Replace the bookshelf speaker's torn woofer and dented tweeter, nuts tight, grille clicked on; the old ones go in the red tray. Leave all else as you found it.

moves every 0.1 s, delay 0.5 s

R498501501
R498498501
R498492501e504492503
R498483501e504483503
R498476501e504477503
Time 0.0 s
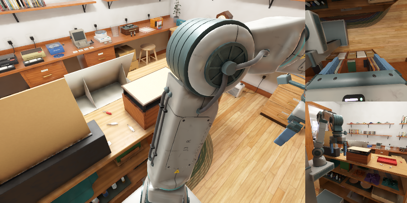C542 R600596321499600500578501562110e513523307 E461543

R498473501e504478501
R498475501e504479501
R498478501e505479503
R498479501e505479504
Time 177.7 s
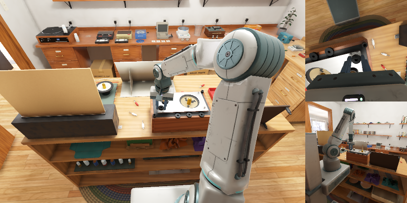C544 R508642385500600499400500502029e543536323 E497545

hold
hold
R499503503
R499505503
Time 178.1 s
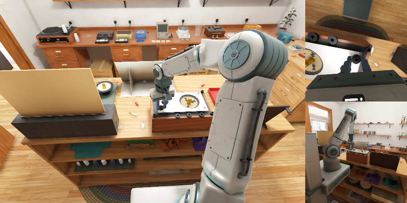C544 R508642385501600499405500468029e547537324 E497545

hold
R500504504
hold
hold
R500503502
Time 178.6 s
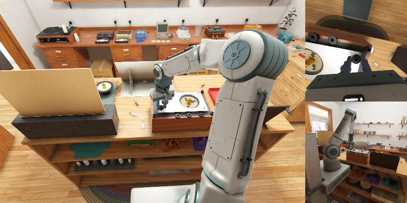C544 R508642385501600499405500468029e547537324 E497545

R500503501
R500502501
R500500501
R500497501
R500495501
hold
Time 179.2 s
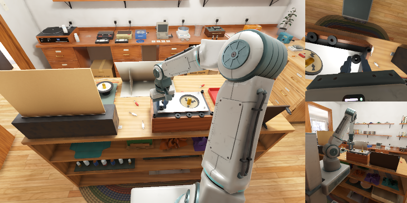C544 R508642385500600499405500468029e547537324 E497545

hold
hold
hold
hold
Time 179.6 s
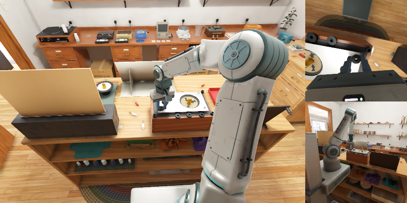C544 R509643384501600499405500468029e547537323 E497545

R500499501
R500496501
R500494501
R501494501
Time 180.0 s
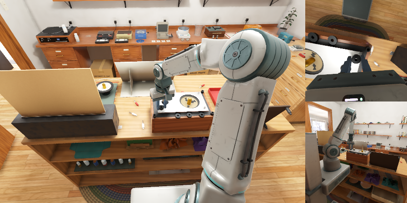C544 R508641384500600499405500468029e547536323 E497545

R502497502
R502499502
hold
hold
hold
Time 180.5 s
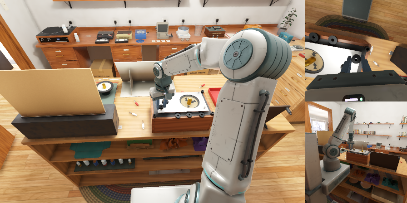C544 R508639384500600499405500468029e547535322 E497545

R501501500500511500500
R502501499500524500500
R503501498500539500500
R504502497500550500500
R505502496500557500500
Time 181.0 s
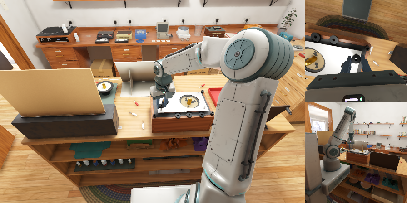C544 R508638384500600499405500468029e547535321 E497545

R505501496500560500500
R505501495500561501500
R505502495500562501500
R505502496500562500500
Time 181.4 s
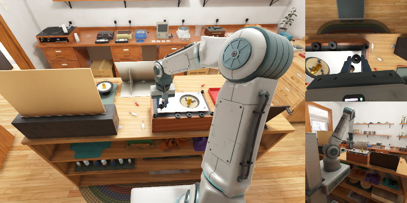C544 R509638383500600500400500497029e544534320 E497545

R505501496499561500500
R505502495499561500500
R505502495500561500500
R505502496500562500500
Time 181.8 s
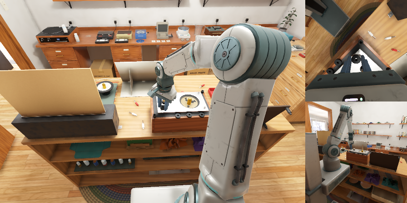C544 R510638381500600500429500570029e538531316 E497545

R504501496500562501500
R505501496500561501500
R505501496500558500500
R504503496499550500500
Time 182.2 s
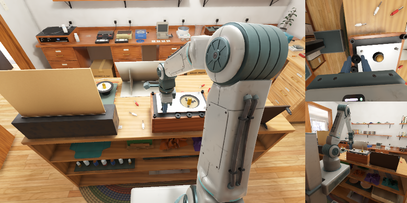C544 R512639379500600499506501600029e534529313 E497545

R503505498499540501500
R503513499500526501500
R502522500500514500500
R501527500
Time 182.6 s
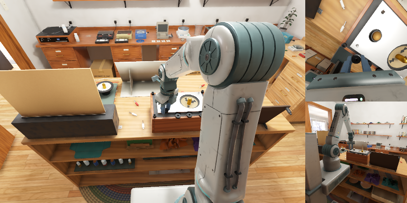C544 R513639377500600500579500561029e530528310 E497545

R501525501500501500500
R501516501
hold
hold
